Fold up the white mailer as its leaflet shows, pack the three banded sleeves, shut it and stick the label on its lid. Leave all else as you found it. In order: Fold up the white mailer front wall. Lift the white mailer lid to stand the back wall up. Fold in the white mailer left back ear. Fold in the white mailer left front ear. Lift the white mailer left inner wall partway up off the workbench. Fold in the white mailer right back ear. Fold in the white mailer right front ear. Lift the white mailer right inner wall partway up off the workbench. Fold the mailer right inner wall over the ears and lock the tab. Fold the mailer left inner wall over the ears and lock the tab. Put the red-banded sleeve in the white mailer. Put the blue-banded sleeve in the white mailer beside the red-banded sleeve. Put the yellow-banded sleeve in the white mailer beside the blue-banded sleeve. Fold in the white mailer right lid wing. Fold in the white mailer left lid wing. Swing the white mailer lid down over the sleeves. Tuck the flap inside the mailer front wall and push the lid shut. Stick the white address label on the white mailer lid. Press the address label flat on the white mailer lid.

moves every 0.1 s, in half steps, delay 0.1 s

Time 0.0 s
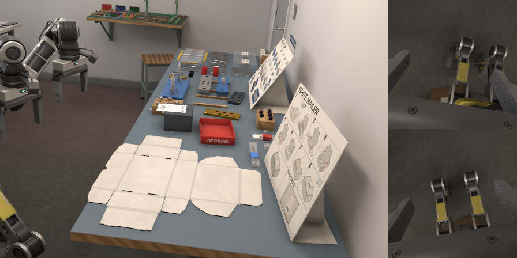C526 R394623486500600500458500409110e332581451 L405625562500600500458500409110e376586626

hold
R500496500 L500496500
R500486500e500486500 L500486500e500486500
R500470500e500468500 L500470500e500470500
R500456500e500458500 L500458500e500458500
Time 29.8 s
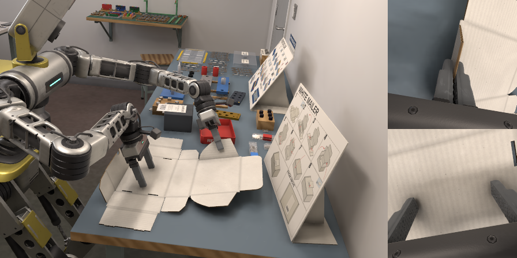C526 R476669512535594496489500401100e440616444 L533654541543573447476452415002e460620619

L452430507492502440500
L443434507492502440500
R500526500501502503500 L436444508492502440500
L429452507494502441500
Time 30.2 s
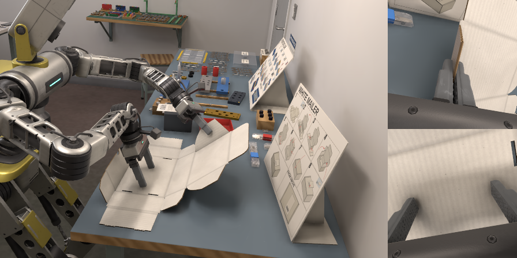C526 R476669512535594496490500401100e440616444 L522640543571543443456464418002e451622635

L426462510494502441500
L424472509493504443500
L424482509494502445500
L427490508494500450500
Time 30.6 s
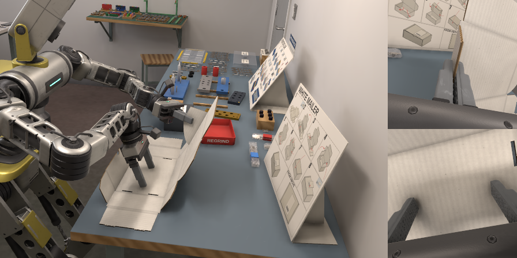C526 R476669512535593496490500401100e440616444 L507632544581504441443482420002e438637643

L436498508495500457500e428564504
L459502506499502475500e455534504
L485504504501500494534e484508505
L500504500502500501500
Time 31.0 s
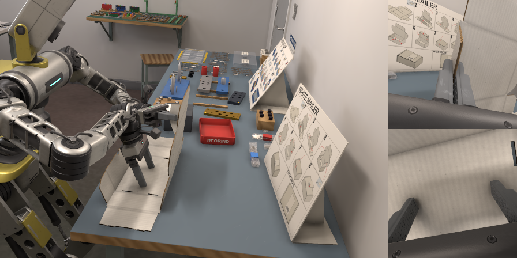C526 R476669512536593496490500401100e440617444 L495631546579480441440496420002e424651643

hold
hold
L503502504500500504500
L504496522504500515500
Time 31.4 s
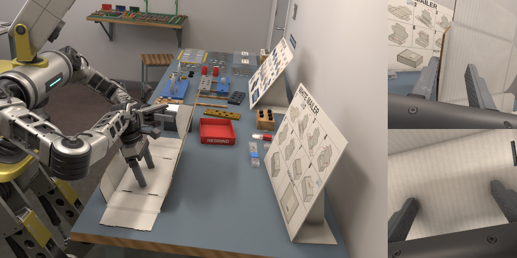C526 R476669512536593496490500401100e440616444 L495631546579481441440496420037e424651644

L508494542508500529500
L515496550509500536500
L524504546510500538500
L536512536510500538500
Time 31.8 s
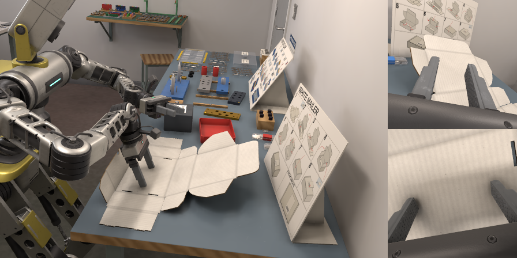C526 R476669512536593496490500401100e440617444 L497630554581500441441488420036e426638652

L545522527509500540500
L549526518509500540500
L550528512510500538500
L549530509510500538500
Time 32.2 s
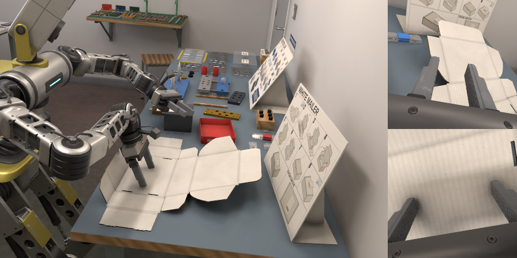C526 R476669512536593496490500401100e440617444 L506634560577527442446478419036e430624656

L549530509510500538488
L548532506510500538500
L546534503509500540488
L540540500509500540500
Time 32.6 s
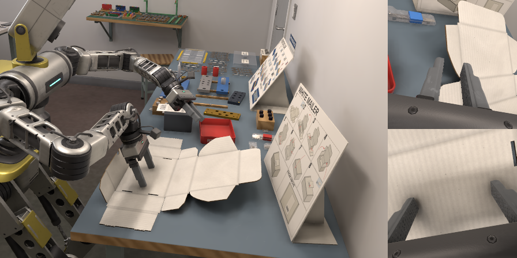C526 R476669512536593496490500401100e440616444 L517640561566551445454470417013e438617652

L535544497510500538488
L529548492510500538500e543490454
L522552487510498538500e543490450
L517552484508498538500
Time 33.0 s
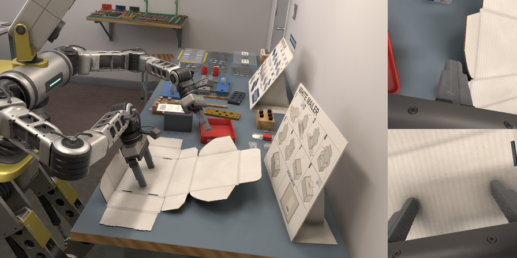C526 R476669512535593496490500401100e440616444 L523649560549571449463464414000e447614643

L514552485508500538500
L511542487511500537500
L507530490510500534500
L505514494505500521500
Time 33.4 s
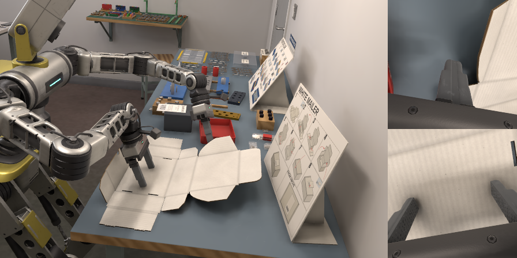C526 R476669512535593496490500401100e440616444 L526658557527585455474461412000e455614631

L503506499503500508500
hold
hold
hold
hold
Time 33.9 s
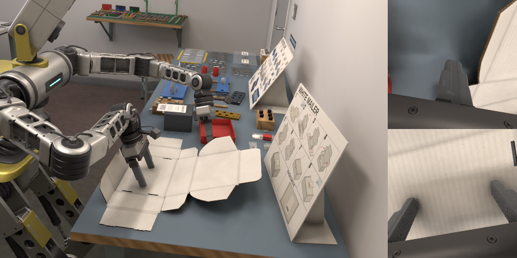C526 R476669512536593496490500401100e440616444 L526659557522587456476461411000e458614626

L504504500
L504506500
hold
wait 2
L512520486495500502500
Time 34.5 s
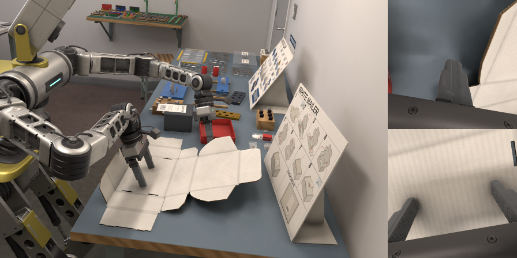C526 R476669512536593496490500401100e440616444 L526660557522587456476461411000e458614626

L522536469487502503500
L522532446479504503500
L518514428471508504500
L512504423470510505500
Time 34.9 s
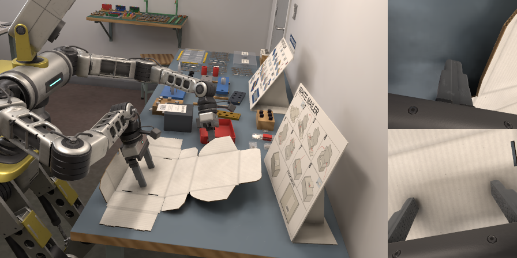C526 R476669512535593496490500401100e440616444 L529665551520583449476453415000e459618621

L509500428474508507500
L506490447478506509500
L505476467481504511500
L505454485485504517500
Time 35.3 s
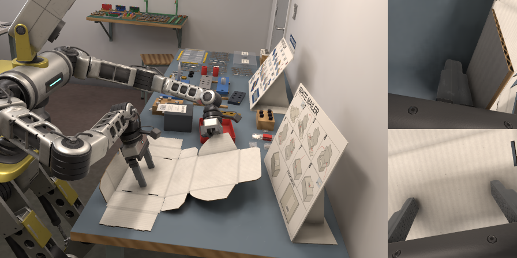C526 R476669512536593496489500401100e440616444 L531664537512573432474437427000e461623610

L502432496488504523500
L483412503496502527500e512448490
L457404505504500529500
L427414508508500529500
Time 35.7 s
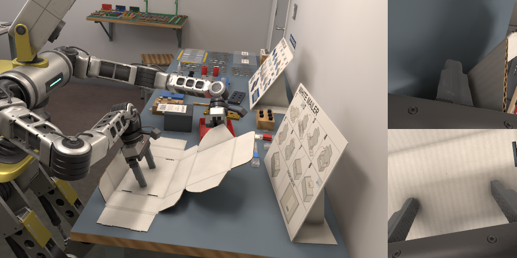C526 R477669512536593495487500401100e440617444 L529649536499568427484427433000e464615607

L404438513510500530500
L400472513507500526500
L405500511504500522500e479508565
L414526511501500521500
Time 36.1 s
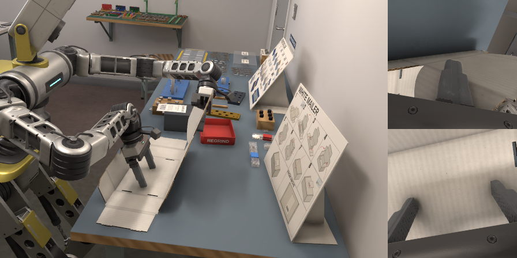C526 R477669512536593495487500401100e440617444 L512638538488570430496429430000e461613617

L426538510495500520500
L440546508487500516500
L449552508483498512500
L457558505483498507500
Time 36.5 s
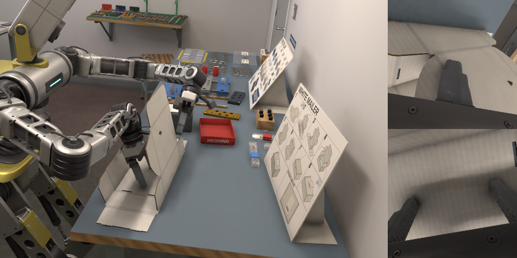C526 R477669512536593495487500401100e440617444 L496645540479565427506427432000e456620629

L463562502485498504500
L467562499490498502500
L468554497
hold
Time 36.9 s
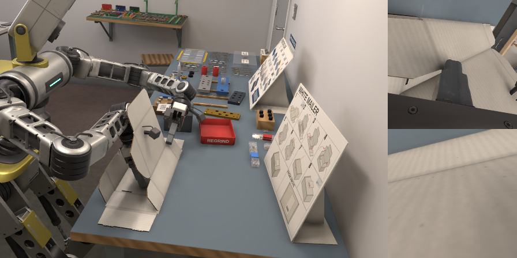C526 R476669512537593496488500401100e440617444 L489654542481556419510419442000e448629636

L493520496506504501500
L513508497513506496500
L532500498522506491500e529468474
L558494504526504488500e536460464
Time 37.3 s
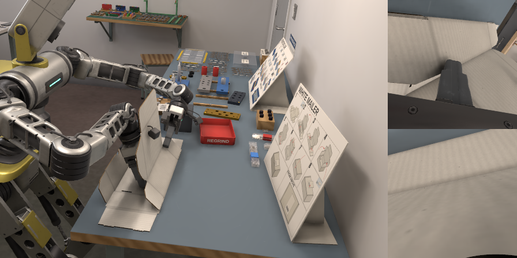C526 R476669512537593496489500401100e440617444 L487656541480558421508420440000e448629636

L575494511525502486500e536460460
L580504520523502485500
L575520529525502486500
L565530539525502486500
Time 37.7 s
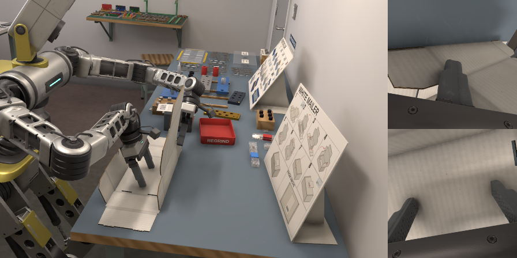C526 R476669512536593496489500401100e440617444 L501655543485572432500432427000e455621628

L553534546523502485500
L536532545523502485500
L521524533522502487500
L512512517515502492500
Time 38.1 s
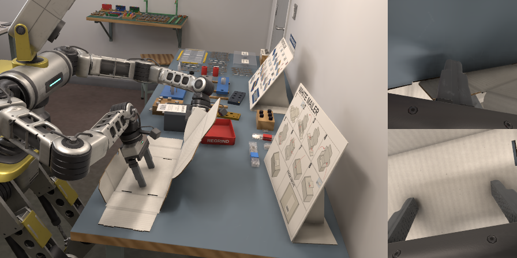C526 R476669512535593496489500401100e440616444 L511662552492584446492446416000e458619624

hold
L503502499500500500500
hold
L497502501
